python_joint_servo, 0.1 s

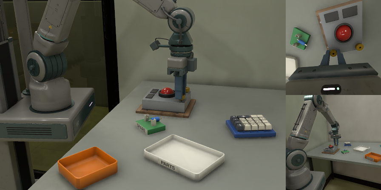R joints 31 25 17 101 -9 56 -170, 535 -152 67, 0 -1 -100, 35 94 0, 23. Torso joints 335. Camera 512 -1092 396, -9 94 -33, 100 9 -3
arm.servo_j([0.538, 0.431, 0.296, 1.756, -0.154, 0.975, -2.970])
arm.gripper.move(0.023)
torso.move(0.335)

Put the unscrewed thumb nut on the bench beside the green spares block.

arm.servo_j([0.536, 0.429, 0.295, 1.753, -0.154, 0.973, -2.964])
arm.gripper.move(0.014)
